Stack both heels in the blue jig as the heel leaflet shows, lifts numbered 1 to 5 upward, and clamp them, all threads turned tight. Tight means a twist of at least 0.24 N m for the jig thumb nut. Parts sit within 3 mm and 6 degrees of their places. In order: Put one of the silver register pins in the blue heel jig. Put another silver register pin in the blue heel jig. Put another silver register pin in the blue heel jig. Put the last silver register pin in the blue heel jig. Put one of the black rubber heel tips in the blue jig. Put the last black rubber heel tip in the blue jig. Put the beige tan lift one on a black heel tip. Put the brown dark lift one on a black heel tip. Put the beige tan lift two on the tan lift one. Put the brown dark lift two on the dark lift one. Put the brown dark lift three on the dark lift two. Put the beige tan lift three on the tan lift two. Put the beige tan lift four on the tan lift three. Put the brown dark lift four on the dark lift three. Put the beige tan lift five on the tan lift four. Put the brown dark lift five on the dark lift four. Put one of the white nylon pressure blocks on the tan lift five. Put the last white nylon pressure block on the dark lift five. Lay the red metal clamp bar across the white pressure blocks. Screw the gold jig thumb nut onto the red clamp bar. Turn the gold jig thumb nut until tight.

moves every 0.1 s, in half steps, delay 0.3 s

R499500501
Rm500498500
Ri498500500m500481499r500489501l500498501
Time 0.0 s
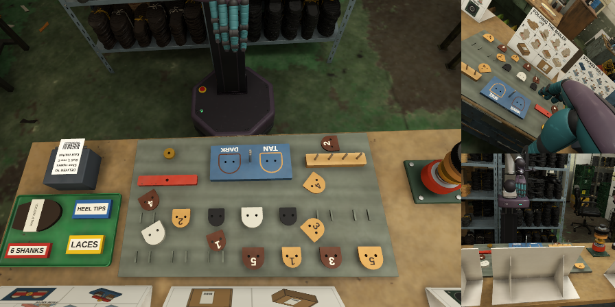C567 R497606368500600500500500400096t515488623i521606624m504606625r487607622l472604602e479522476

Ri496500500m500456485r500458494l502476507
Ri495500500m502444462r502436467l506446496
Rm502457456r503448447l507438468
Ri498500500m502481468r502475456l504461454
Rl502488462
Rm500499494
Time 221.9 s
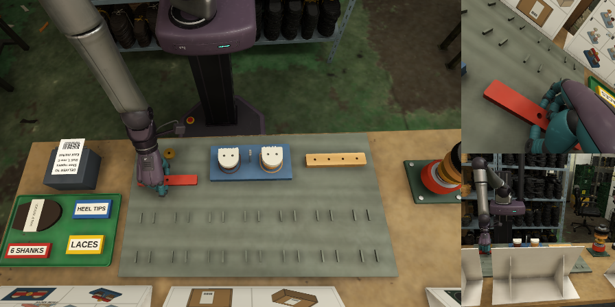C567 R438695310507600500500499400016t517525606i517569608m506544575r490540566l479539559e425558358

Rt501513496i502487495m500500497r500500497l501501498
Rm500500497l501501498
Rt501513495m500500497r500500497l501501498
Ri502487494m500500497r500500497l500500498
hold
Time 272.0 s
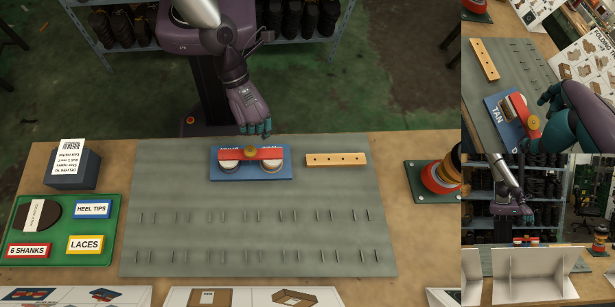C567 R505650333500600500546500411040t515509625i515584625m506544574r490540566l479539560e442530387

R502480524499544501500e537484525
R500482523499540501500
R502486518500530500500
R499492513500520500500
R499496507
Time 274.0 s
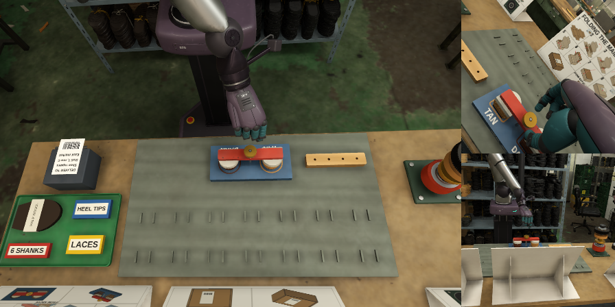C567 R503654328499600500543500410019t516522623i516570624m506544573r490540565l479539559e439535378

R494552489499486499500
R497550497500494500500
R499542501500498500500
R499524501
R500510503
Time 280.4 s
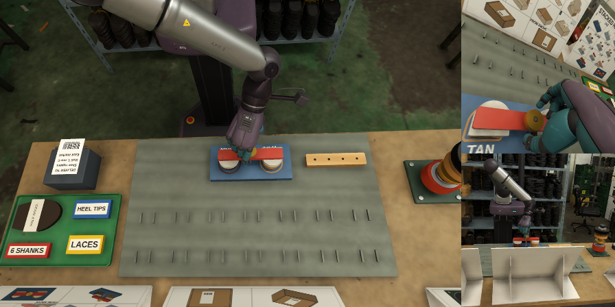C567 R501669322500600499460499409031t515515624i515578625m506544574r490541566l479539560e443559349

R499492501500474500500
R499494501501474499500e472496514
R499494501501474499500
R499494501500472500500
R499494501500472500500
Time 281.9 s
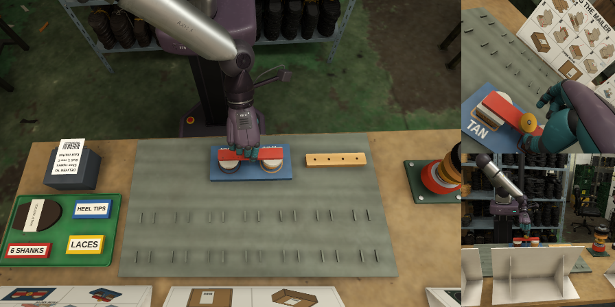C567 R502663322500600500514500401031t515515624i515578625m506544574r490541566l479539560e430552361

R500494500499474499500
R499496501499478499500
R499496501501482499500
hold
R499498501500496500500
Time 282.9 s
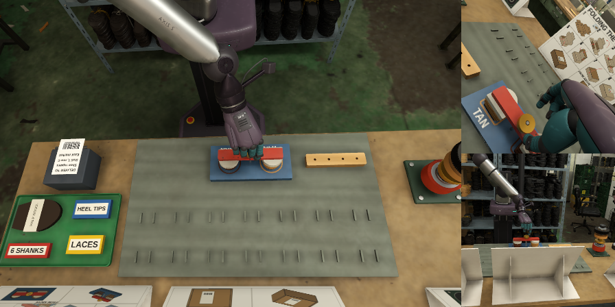C567 R502662322500600500541500409031t515515624i515578625m506544574r490541566l479539560e426550365

Rt500497501i501504501m500500505
Rt499489501i503513501m499502521
Rt500480500i505518500m499522542
Rt500478499i506522499m500555545
Rt500482497i506515498m501554529
Rt500490498m501542509
Ri502503500m501518500
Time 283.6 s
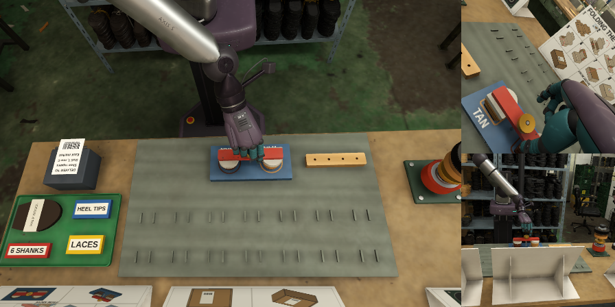C567 R502662322500600500541500409067t515497625i520597626m505563616r490541566l479539560e426550365

hold
Rt500505501i500497501m500497500
R500500503t500512502i500487501m500488500
Rt500515501m500488500
R500502503t500513500i500491499m500488500
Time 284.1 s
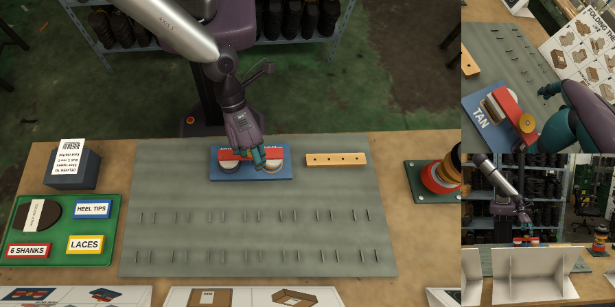C567 R502662322500600500541500409096t515488623i523604625m506605625r490541566l479539560e426550365

R499502501t500510500i500492499m500488500
R499504501t500513500i500489500m500488500
Rt500513500i500488500m500488500
R499502501t500501500i500497500m500499500
R499502501t500509499i500496500m500495499r500500499l500500499
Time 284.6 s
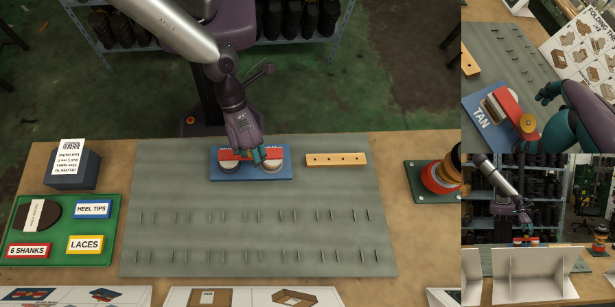C567 R502663322500600500540500409062t515508625i523586625m506585625r490541566l479539560e425551365

R500502503t500502500i500495500m500496500r500499500l500501500
R500502503i500495500l500500501
R500502503t500503500i500498500m500498500l500500501
R499504501t501516497i500493499m500493498r500501498l500500498
Rt500502500i500499500m500498500r500501500l500500499
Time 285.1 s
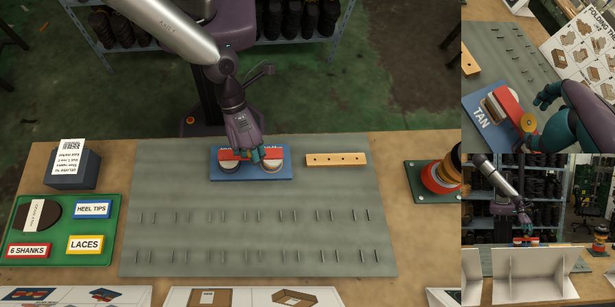C567 R502663322500600500541500409044t515517624i523577625m506576625r490540566l479539559e425552364

R499502501t500497500m500501500r500500501
R500502503l500500501
R500502503
R499504501
hold
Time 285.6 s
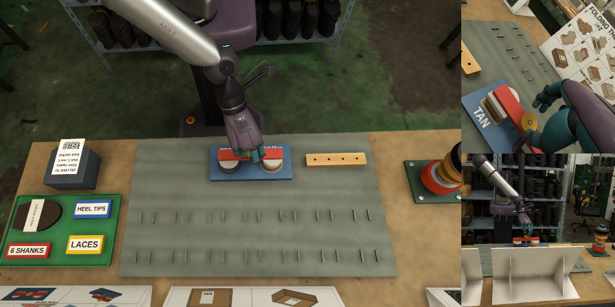C567 R502664322500600500541500409040t515520624i523575625m506575625r490540566l479539559e425553363

R499502501
hold
hold
R499506504
R499512504
R499518504
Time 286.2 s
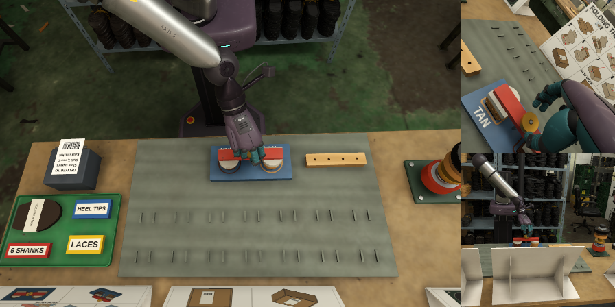C567 R502665322500600500541500409042t515519624i523575625m506576625r490540566l478539559e425554362

R500518506
hold
hold
hold
hold
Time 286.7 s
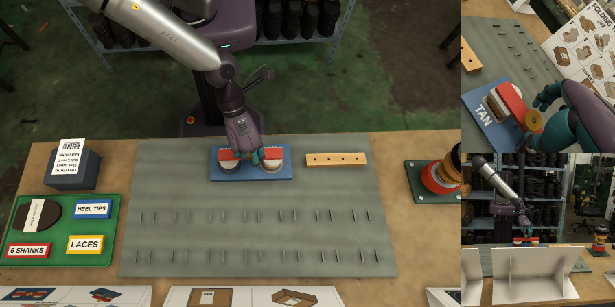C567 R502668322500600500541500409042t515519624i523575625m506576625r490540566l478539559e424557360

R499500501t500505500i500495500m500496500
hold
Ri500495500
Rt500503500i500495500m500496500
Rt500503500i500495500m500496500
Rt500498501i501500500
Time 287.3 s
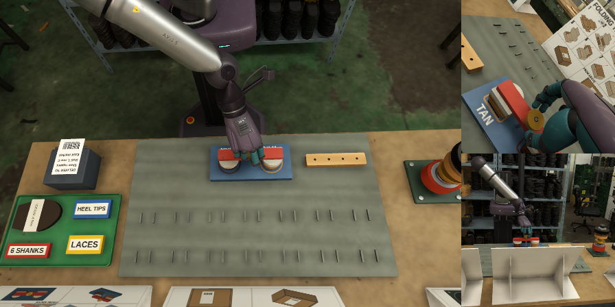C567 R502669323500600500541500409034t515523624i523571625m506572625r490540566l478539559e423558360

Rt500504499i500497499m500499499
Rt501517496i499491498m500494498r500500497l501500498
Rt502528491i498485496m500488496
Rm500487496r500500497l501500497
Rt502527491i498484495m499486495r500500497l501500497
Rt502527491r500500497
Rt502528490i498484495r500500497l500500498
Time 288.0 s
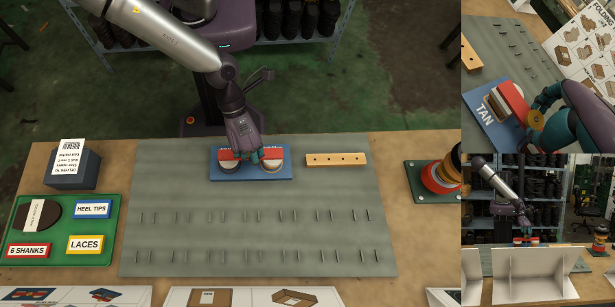C567 R502669323500600500540500409028t516525624i524568625m507569625r490540563l479539557e423558359

Rm500486495r500500497l500500498
Rt502529490i498484495l500500498
Ri498483495r500501497l500501498
Rt502530489m500485494l500501498
hold
R499498501500506500500r499501499l500501499
R499498501500518500500
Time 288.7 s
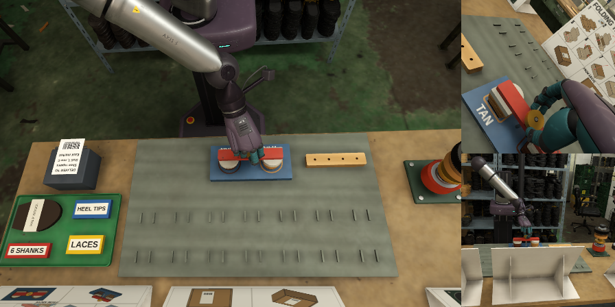C567 R502669323500600500540500409027t516525624i524567625m506568625r491540558l479540553e423558359

R499498501500534500500
R499498501500550500500r500501499l500501499
R497498503500558500500
R496498501500564500500t507531489m498484494r500502499
R496498501500564500500e546516464
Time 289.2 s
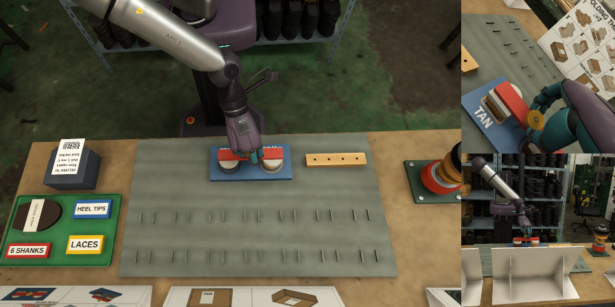C567 R502669323500600500527500404027t513525624i525566625m507569625r490541557l478541551e426559357

R496498501499564501500t512530489
R494498503500560503500
R494498503501552501500t517530489
R493498501501538501500
R492498503500522500500t519530489m499482493
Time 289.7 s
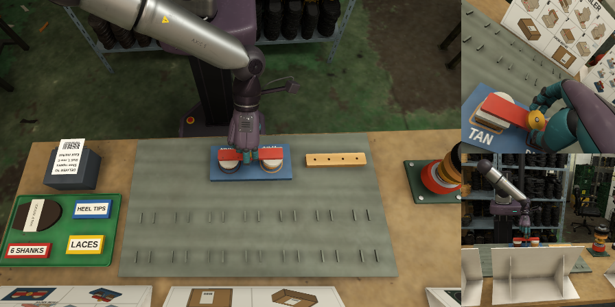C567 R502669322501600500480500402025t506527623i526565625m506569625r490543556l478542551e437562349

hold
R494498503t517531488i495484494m499483493
R494498503501504501500
Rt518531488
hold
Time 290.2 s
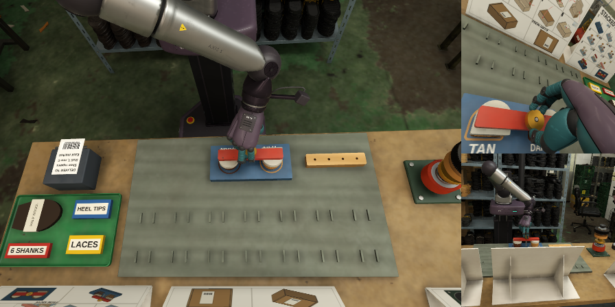C567 R502668322500600500461500408026t510526624i527565625m506569625r490543556l478542551e440563347

hold
Rt509516496i497491497m500491497
Rt499500500i500499500m500500501
Rt499498500i500502500m500502500
Rt500496500i500504500m500504500
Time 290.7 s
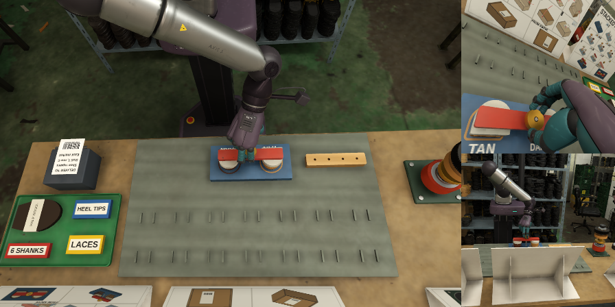C567 R502668322500600500461500408027t512526624i527566625m506569625r490543556l478542551e440563347

Rt501490499i500510499m500511499r500499502l500499501
Rt503483500i498519499m500516500r500497503l501497503
R501500501t503487500i497515500m500511500r500499505l500499504
Rt503493500i497508500m500505500r500499503l500499503
Rt502499500i498500500r500500502l500499506
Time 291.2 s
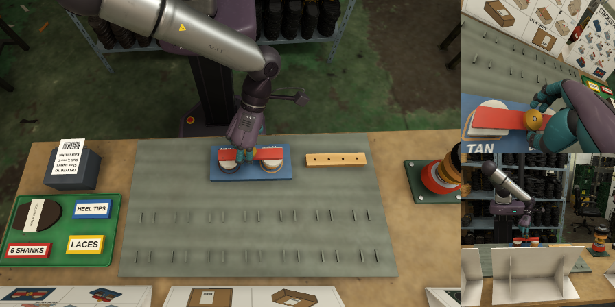C567 R501668323500600500459500409048t512515624i527577625m506580625r490542557l478541552e440563347

Rr500501504
Rr500500504
Rl501500502
hold
Rr500499501
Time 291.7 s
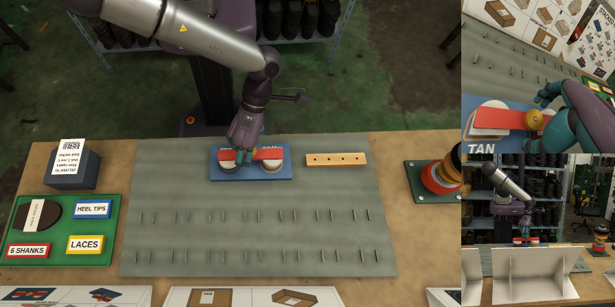C567 R502669322500600500459500409061t515509624i524584625m506585625r490541563l478539559e441563347

R499490501r500499501e492498503
R499474501e489488511
R499452510499494499500r500500501e483470528
R504432524500484500500e478452543
R509426542500474500500e472446554
R513430555500464500500
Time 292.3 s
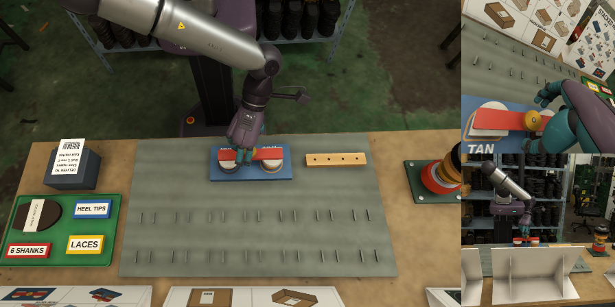C567 R502665323500600500460500408061t515509624i524584625m506585625r490540566l479539560e439561349

R515440562500458500500
R515444565500456500500
R512452556500462500500
R509464542500472500500e469482540
R506478528500482500500
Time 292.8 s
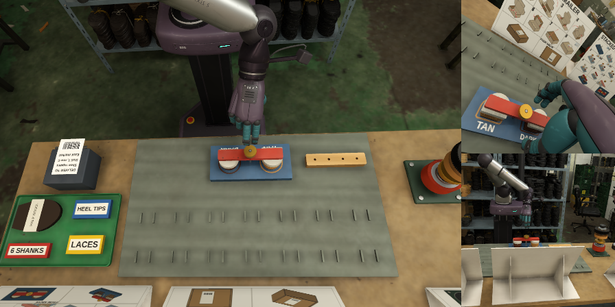C567 R505650334500600500486500401061t515509624i524584625m506585625r490540566l479539560e432549362

R503488514
hold
hold
hold
hold
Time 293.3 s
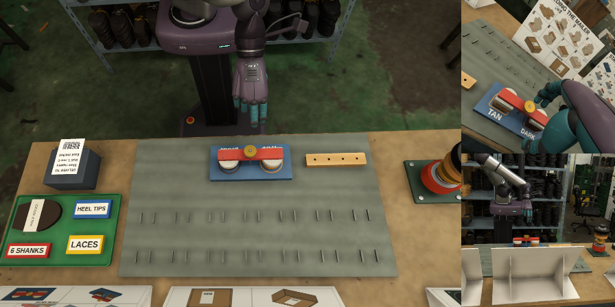C567 R506645340499600499500499400061t515509624i524584625m506585625r490540566l479539560e429546368

hold
hold
hold
hold
hold
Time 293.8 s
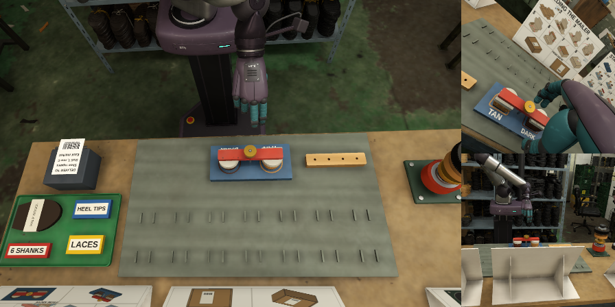C567 R506645340499600500500500400061t515509624i524584625m506585625r490540566l479539560e428546368

hold
hold
hold
hold
hold
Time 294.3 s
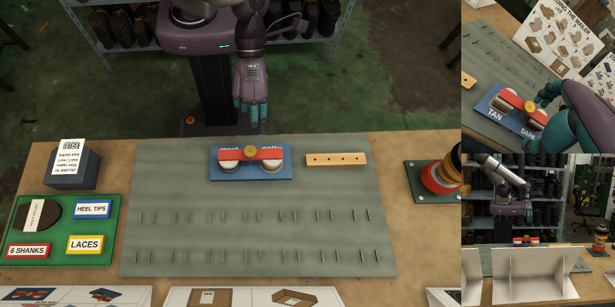C567 R506645340499600500500500400061t515509624i524584625m506585625r490540566l479539560e428546368

done
